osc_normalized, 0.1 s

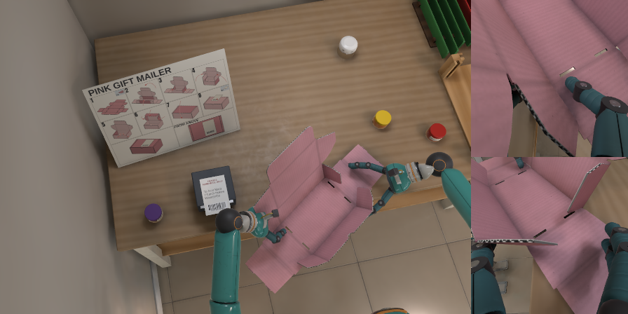R 514 -181 844, 13 85 -50, 99 -15 1, 126, tips 0 -80 143, 12 78 144, -12 78 144. L 508 93 837, -9 -66 -75, -99 15 -1, 38, tips 0 30 145, 12 -26 146, -12 -25 146. Base. Camera 308 310 2146, 32 -12 -94, -35 -94 0

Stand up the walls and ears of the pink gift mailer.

[0.000, 0.000, 0.000, 0.000, 0.000, 0.000, -1.00, 0.000, 0.000, 0.000, 0.000, 0.000, 0.000, 0.000, 0.000, 0.000, 0.000, 0.003, 0.000, 0.000, 0.000, 0.000, 0.41, 0.000, 0.000, 0.000, 0.000, 0.000, 0.000, 0.000, 0.000, 0.000, 0.000, 0.000, 0.000]
